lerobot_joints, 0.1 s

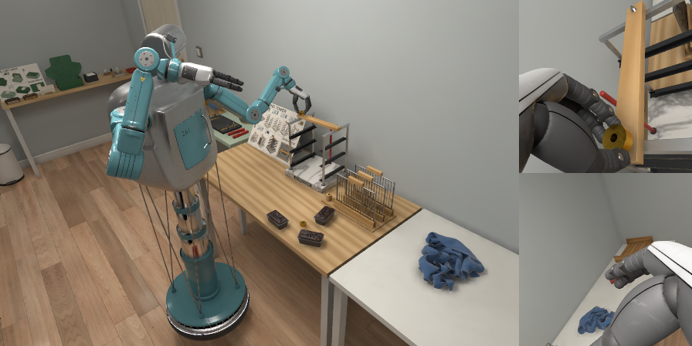R joints 84 52 -22 121 77 -93 103, 418 -196 1549, 35 80 -49, 92 -39 1, 96, tips 15 -12 123, 21 106 124, 4 106 125. L joints 35 24 58 90 14 -104 -49, 377 613 1128, 1 0 -100, -99 -14 -1, 19, tips 16 -29 124, 25 -64 126, 6 -61 125. Torso joints 494. Base. Camera 952 -1103 1871, -38 76 -52, 91 40 -8
{"right_j1.pos": 84.5, "right_j2.pos": 51.7, "right_j3.pos": -21.6, "right_j4.pos": 121.5, "right_j5.pos": 76.5, "right_j6.pos": -92.8, "right_j7.pos": 103.1, "right_grip.pos": 100, "right_thumb_x.pos": 15.0, "right_thumb_y.pos": -12.0, "right_thumb_z.pos": 123.1, "right_index_x.pos": 21.2, "right_index_y.pos": 105.6, "right_index_z.pos": 124.3, "right_middle_x.pos": 4.0, "right_middle_y.pos": 106.3, "right_middle_z.pos": 125.3, "left_j1.pos": 34.7, "left_j2.pos": 24.0, "left_j3.pos": 58.2, "left_j4.pos": 90.4, "left_j5.pos": 13.5, "left_j6.pos": -104.3, "left_j7.pos": -48.9, "left_grip.pos": 20, "left_thumb_x.pos": 16.0, "left_thumb_y.pos": -28.5, "left_thumb_z.pos": 124.3, "left_index_x.pos": 24.5, "left_index_y.pos": -64.1, "left_index_z.pos": 125.7, "left_middle_x.pos": 5.5, "left_middle_y.pos": -60.7, "left_middle_z.pos": 124.5, "t1.pos": 494.3, "forward.pos": 0.0, "left.pos": 0.0, "turn_left.pos": 0.0}

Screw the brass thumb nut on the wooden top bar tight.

{"right_j1.pos": 84.5, "right_j2.pos": 51.7, "right_j3.pos": -21.6, "right_j4.pos": 121.5, "right_j5.pos": 76.5, "right_j6.pos": -92.8, "right_j7.pos": 103.1, "right_grip.pos": 100, "right_thumb_x.pos": 15.0, "right_thumb_y.pos": -12.0, "right_thumb_z.pos": 123.1, "right_index_x.pos": 21.2, "right_index_y.pos": 105.6, "right_index_z.pos": 124.3, "right_middle_x.pos": 4.0, "right_middle_y.pos": 106.3, "right_middle_z.pos": 125.3, "left_j1.pos": 34.7, "left_j2.pos": 25.6, "left_j3.pos": 58.1, "left_j4.pos": 88.0, "left_j5.pos": 16.3, "left_j6.pos": -105.5, "left_j7.pos": -52.4, "left_grip.pos": 3, "left_thumb_x.pos": 20.0, "left_thumb_y.pos": -67.2, "left_thumb_z.pos": 106.4, "left_index_x.pos": 20.1, "left_index_y.pos": -42.1, "left_index_z.pos": 116.6, "left_middle_x.pos": 5.0, "left_middle_y.pos": -46.0, "left_middle_z.pos": 116.6, "t1.pos": 494.2, "forward.pos": 0.1, "left.pos": -0.2, "turn_left.pos": 0.0}
